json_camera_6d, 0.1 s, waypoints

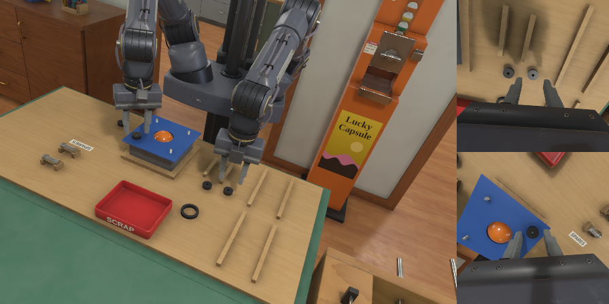R -241 -62 902, -18 79 59, -91 9 -41, 40. L 8 62 870, -18 78 59, 96 26 -5, 40. Base. Camera 634, 18 -79 -59
{"right": {"position": [-0.241, -0.062, 0.902], "rotation": [0.373, 0.609, -0.700, -0.910, 0.090, -0.405], "gripper": 0.040}, "left": {"position": [0.008, 0.062, 0.870], "rotation": [0.194, -0.562, 0.804, 0.964, 0.261, -0.050], "gripper": 0.040}, "base": [0.000, 0.000, 0.000]}

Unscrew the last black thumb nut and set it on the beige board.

{"right": {"position": [-0.244, -0.050, 0.911], "rotation": [0.378, 0.610, -0.697, -0.908, 0.096, -0.409], "gripper": 0.040}, "left": {"position": [0.009, 0.061, 0.870], "rotation": [0.190, -0.560, 0.806, 0.965, 0.259, -0.047], "gripper": 0.040}, "base": [0.000, 0.001, 0.000]}
